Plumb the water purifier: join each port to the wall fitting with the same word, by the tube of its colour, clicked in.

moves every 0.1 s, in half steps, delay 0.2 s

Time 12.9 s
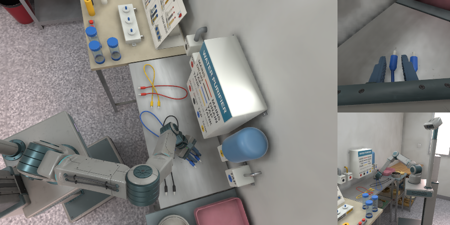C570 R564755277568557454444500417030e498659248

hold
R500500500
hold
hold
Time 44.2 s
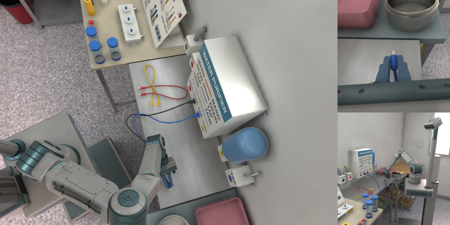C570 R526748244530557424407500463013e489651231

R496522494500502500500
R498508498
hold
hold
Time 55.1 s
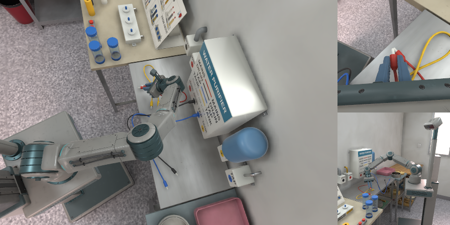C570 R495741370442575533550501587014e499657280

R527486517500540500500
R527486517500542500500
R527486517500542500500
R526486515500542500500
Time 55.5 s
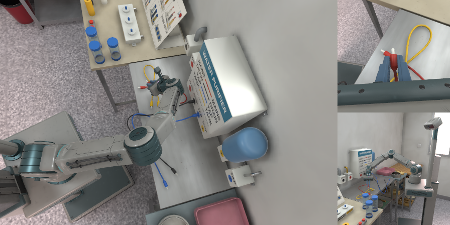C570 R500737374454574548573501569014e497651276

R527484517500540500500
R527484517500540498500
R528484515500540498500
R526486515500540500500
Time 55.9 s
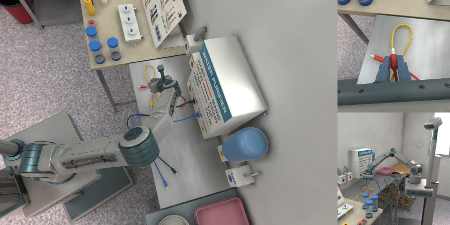C570 R506734378470574560589501545014e495645274

R528486515500540500500
R528486515500540500500
R528484513500542498500
R526484513500542498500
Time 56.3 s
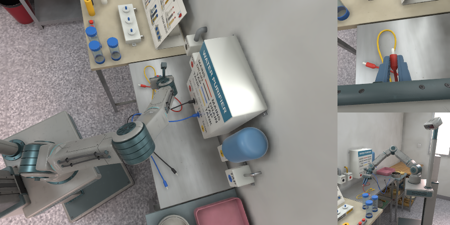C570 R512732381488575566598501517014e491638276

R526484513500540500500
R528486513500540500500
R528486511500540500500
R526484511498542500500
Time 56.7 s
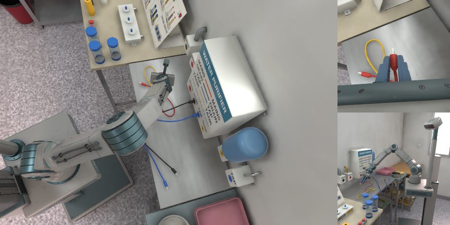C570 R517729383507575566599501488014e485631281

R526486511498542500500
R526486511498540498500
R528486509498540498500
R528484509500540500500
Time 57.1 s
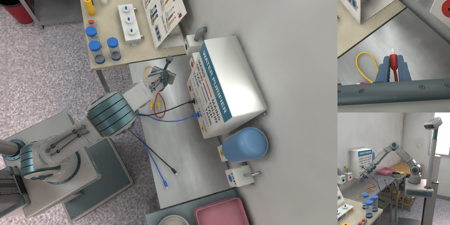C570 R523726385526575561592501460014e477624291

R526486509500542500500
R526486507498542500500
R524486509498542498500
R524486509498540498500
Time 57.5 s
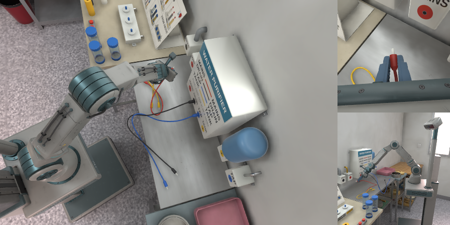C570 R529723387542575551577501436014e465619306

R526488507498540500500
R526486505498542500500
R526488505498542500500e390572619
R530490507498540498500e403594613
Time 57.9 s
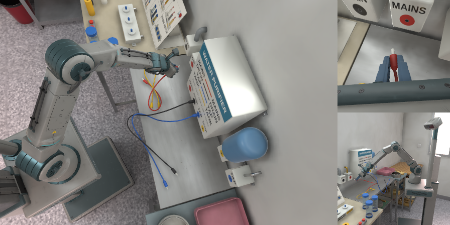C570 R534720388555575537555501417014e447620326

R534494505498536498500e423616602
R534500499498530498500e441630590
R524500503498520498500e454628571
R512496508e473584541
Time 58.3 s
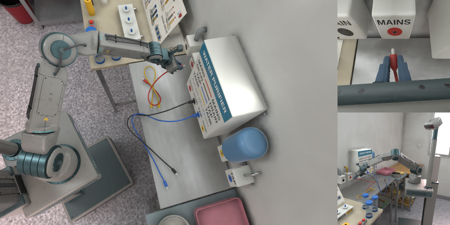C570 R541718389562575521531500405014e428637348

hold
R502498498500502500500
hold
hold
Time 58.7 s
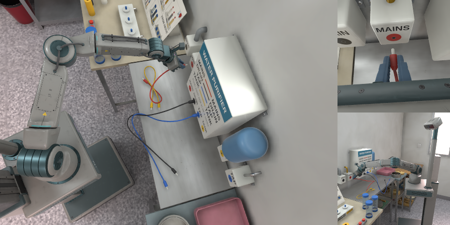C570 R543717390564575516525500403014e422655358

hold
hold
hold
hold
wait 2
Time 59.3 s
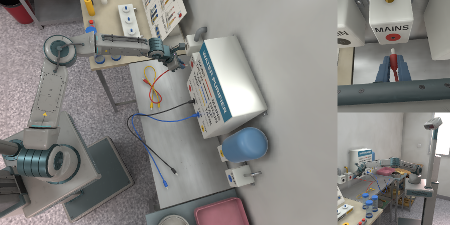C570 R543718390564575516524500403014e422655358

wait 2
R510498500e506512502
R520498501e512526506
R526498503e516536507
R524496503e514536508
R520498503502502500500e512538508
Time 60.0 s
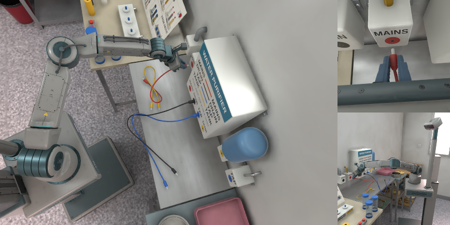C570 R546717391564575516524500403014e423658358

R518500503e514538508
R520500503e514540506
R524498503e518554505
R528500501e520576505
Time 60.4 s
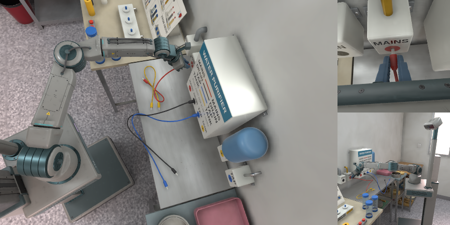C570 R550717391564575516524500403014e426665360

R522500501500500498500e514560504
Re512530502
hold
R508500500500498498500e502516500
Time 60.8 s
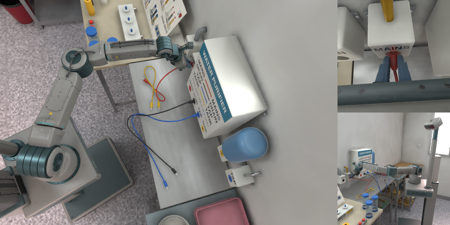C570 R552717392564575516524500403014e429677361

hold
R508500498500502498500e504500500
Re500488498
hold
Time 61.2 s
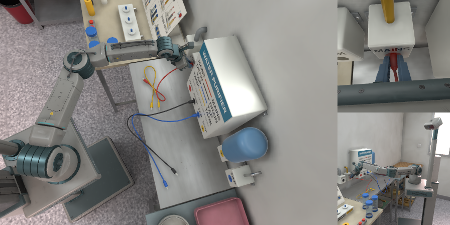C570 R552717392564575516525500403014e430679361

hold
hold
R510500498500500498517
hold
hold
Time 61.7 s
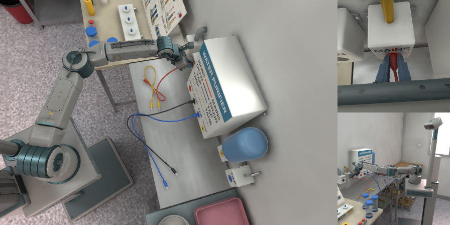C570 R552717392564575516524500403014e430678361

hold
R502500498
R492490494
R476476491
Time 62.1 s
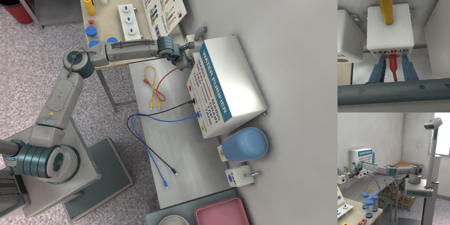C570 R553717392564575516524500403031e430678361

R456460487
R440450488e436484508
R432444486
R427442484
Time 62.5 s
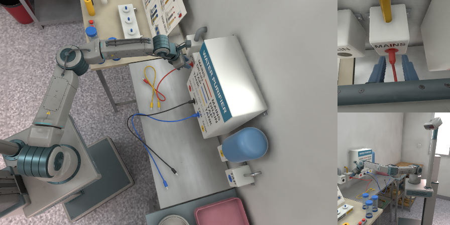C570 R547711390564575516524500403031e425675362

R425438480
R421438478
R419436478e424466490
R421436476
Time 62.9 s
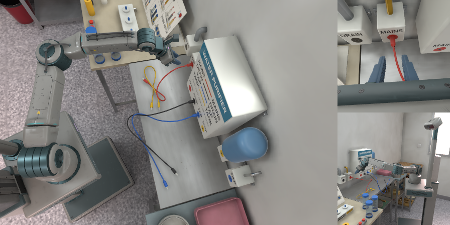C570 R532699387565575516525500403031e410669362

R423438476
R427442478
R435452484
R452460487e458490487
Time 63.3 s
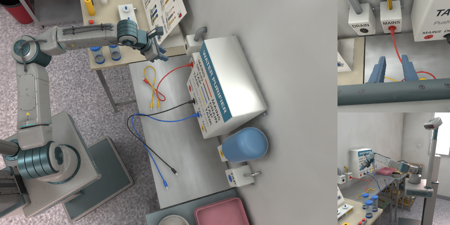C570 R516686382564575517525500403031e394661359

R468474491
R482486495
R492494498
hold
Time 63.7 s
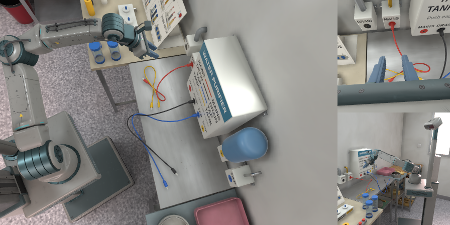C570 R507679380564575516525500403031e385658357

R500500500
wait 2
R502500500500500498500
R506502502
R512506506500498496500e504498500
R522510509500496492500e506494500
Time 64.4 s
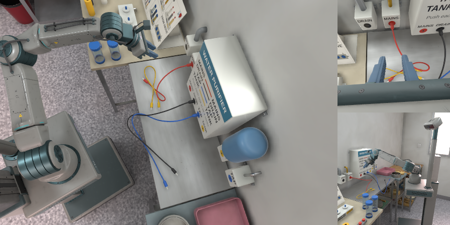C570 R506679380565575516524500403031e384658356

R528514515498494490500e508494500
R535520523498494488500e514494502
R541530531500492486500e518498503
R547538539500490484500e522500505
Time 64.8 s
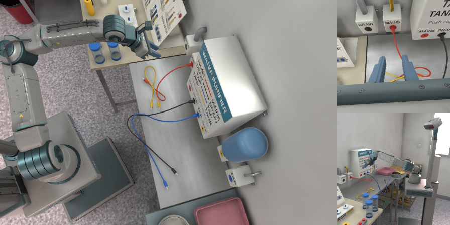C570 R510681382568572517527498404031e385657356

R549544546499490482500e526502507
R548548555499490480500e530500507
R546552559501488478500e532498505
R542554561505488478500e534500505
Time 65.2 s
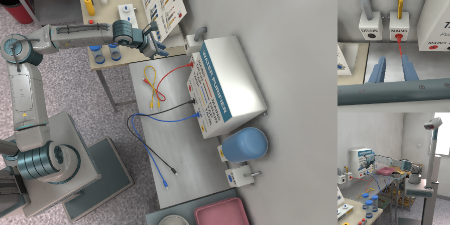C570 R519688389574564520532493405031e390657357

R538554561507492478500e536500505
R532554559507494476500e538498505
R524552559509496476500e538498503
R516548554511500476500e540498503
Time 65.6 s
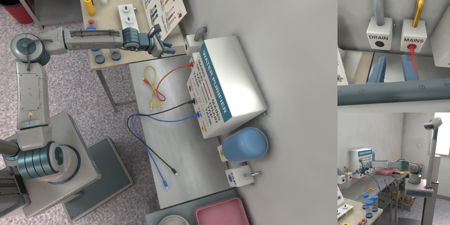C570 R528699401581552527537490408031e397658359

R508544550513504478500e540496501
R499538542513508478500e542496501
R491530534513514480500e540496499
R485526524515520482500e540500499
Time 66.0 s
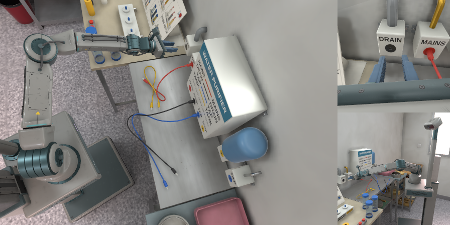C570 R532709412588536530535490407031e405657359

R479528519518524485500e544504499
R474534513520528493500e550506498
R472538507522532499500e554512498
R472534497522536505500e554514498
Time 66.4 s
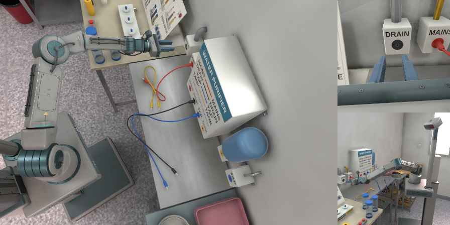C570 R529715418596522520522496402031e414657359

R470530487520540509500e552514496
R465520479516542513500e552508494
R463516471514544516500e550508492
R461510467511544520500e546506491
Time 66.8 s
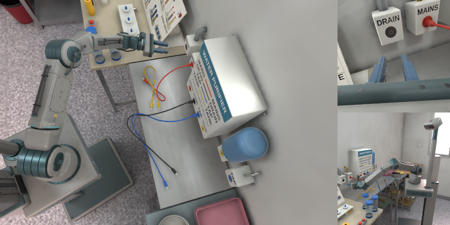C570 R523723418597523499497511401031e424659358

R461506465509542522500e544506491
R459500465507540524500e540504491
R461498465503538526500e536506491
R463494469501534526500e534506489
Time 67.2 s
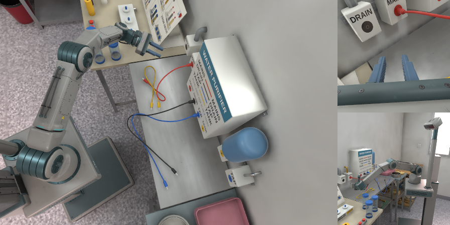C570 R514725412589536473465516408031e434660357

R465490471501530524500e530504491
R469488475501526522500e526504491
R473488479501522520500e522504493
R477490481500518516500e518502495
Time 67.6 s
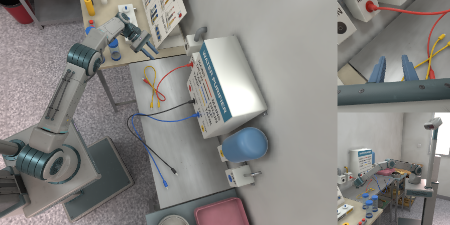C570 R506724406572551454442510419031e441661355

R482492485498514514500e514502496
R488492490498510510500
R494496496
hold
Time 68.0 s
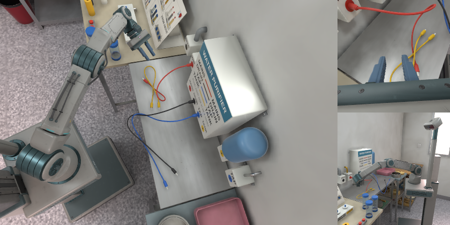C570 R501722402559559445431502428031e444661353

hold
hold
R504504486500506500500
R509510470500512500500
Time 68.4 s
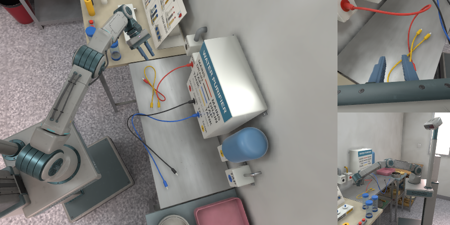C570 R500721401556560444429500429031e445661353

R516516451500520500500
R520522437500526500500
R522526423498532498500
R525530415498536498500
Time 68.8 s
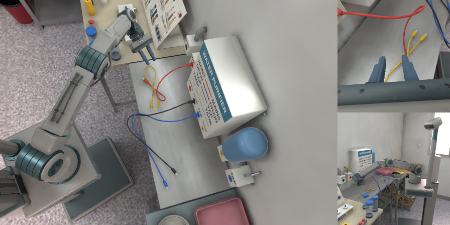C570 R502724394550560438422500437031e448660352

R525532411498538500500
R525534411498538500500
R523542411498534500500
R521552411498530500500
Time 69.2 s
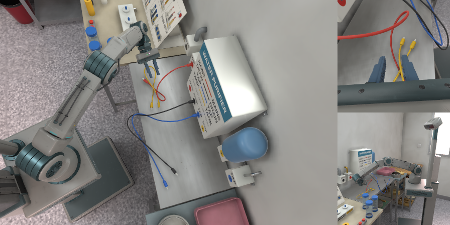C570 R507730377534559427409500458031e456659347

R518558419500524500500
R514556430500518500500
R510546450500512500500
R507532466
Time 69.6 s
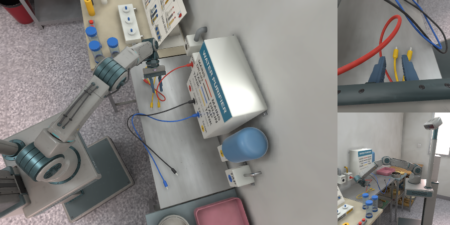C570 R511741360519558421403500477031e465660341

R502516484
R500506494
hold
hold
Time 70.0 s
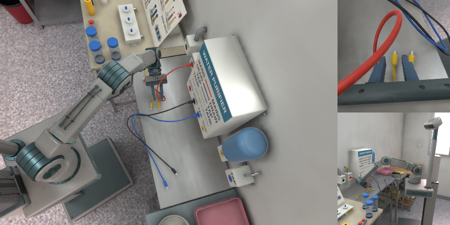C570 R512746354516558420402500481031e469661338

R502510488500496500495
R503522478500492502500
R503528476500492502500
R503526482500494500500
R502526488500496500500
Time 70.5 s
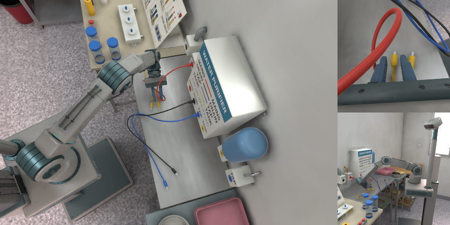C570 R512749352518558420402500478026e469660338

R502524492
R502516496
R502504498
hold
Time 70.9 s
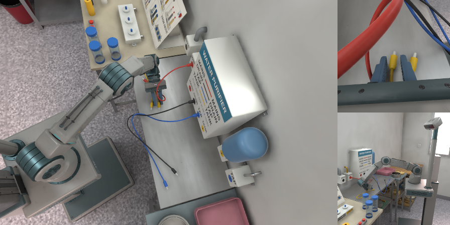C570 R513754349520558421403499475026e470662337

R500498500500500500474
R500500500
hold
hold
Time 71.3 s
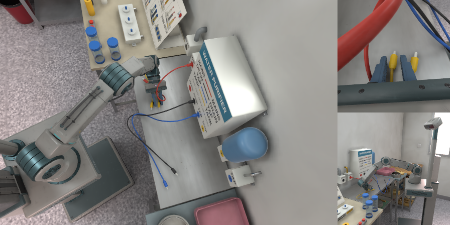C570 R513755348520558421403499475017e470662337

hold
hold
hold
R498482506
R495464518
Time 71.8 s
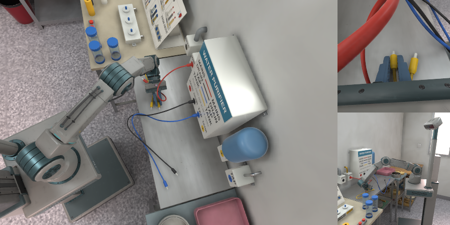C570 R513755349520558421403499475014e470662337

R488462550
R478476581
R473480601
R473470599500496498500
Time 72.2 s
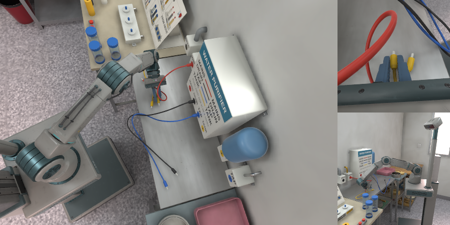C570 R512749355520558421403499475014e468661338

R479446585500492498500
R484422567500488498500
R493402540500486500500
R499392520500482500500
